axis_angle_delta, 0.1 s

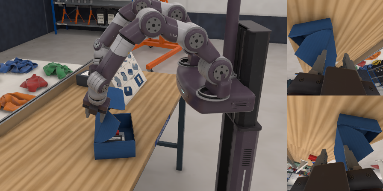R 525 -121 210, 13 51 -85, -93 -24 -28, 49. L 525 135 210, 13 -50 -86, 93 -24 28, 49. Base. Camera 439 1313 821, -9 -91 -41, -100 10 -1

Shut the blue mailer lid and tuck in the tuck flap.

right position: -2.6 0.5 -1.9; rotation: 0.19 -0.95 -0.23 4.3; gripper: 5.0
left position: -2.6 -0.5 -1.9; rotation: -0.33 -0.94 0.12 4.3; gripper: 5.0
base: 0.0 0.0 0.0
